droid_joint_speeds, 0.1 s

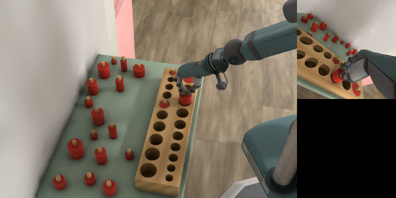R joints -53 -10 139 10 -1, 297 334 114, 6 6 -100, 60 80 9, 5, tips 15 37 124, 24 56 125, 6 58 125. Torso joints 438. Base. Camera -516 673 1062, 64 -17 -75, -27 -96 -2

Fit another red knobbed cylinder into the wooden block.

[-0.01, 0.11, 0.09, -0.20, 0.01, 1.00, 0.000, 0.000, 0.000, 0.000, 0.000, 0.000, 0.000, 0.000, 0.000, 0.000, 0.000, 0.000, 0.00]
